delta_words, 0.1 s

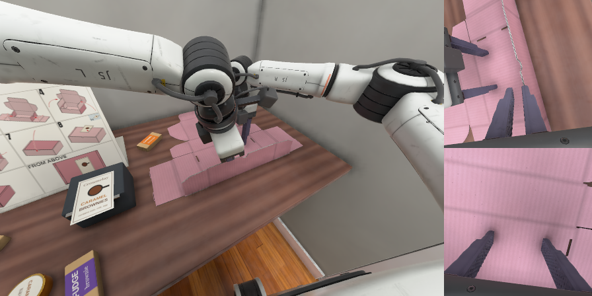R 41 372 418, -1 100 2, 89 0 45, 85. L 18 294 293, 14 91 38, 31 33 -89, 15. Base. Head -13 43. Camera 387, 0 68 73, 100 0 0

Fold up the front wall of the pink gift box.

R right 3 down 20 near 4 tipnear 1 tipright 1 open 1 L left 12 up 5 near 44 tipnear 1 cw 19 tipleft 8 close 6 B500500500
